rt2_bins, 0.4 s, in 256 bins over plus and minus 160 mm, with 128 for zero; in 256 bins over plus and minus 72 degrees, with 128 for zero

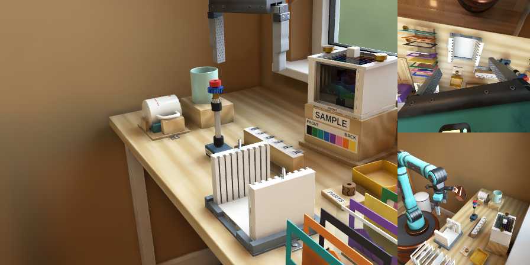R 514 -298 1068, 0 0 -100, 0 100 0, 110. Base. Camera -21 -724 1214, 65 67 -36, 70 -71 -7

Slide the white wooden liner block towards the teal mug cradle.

0 129 129 128 128 128 128 0 173 172 128
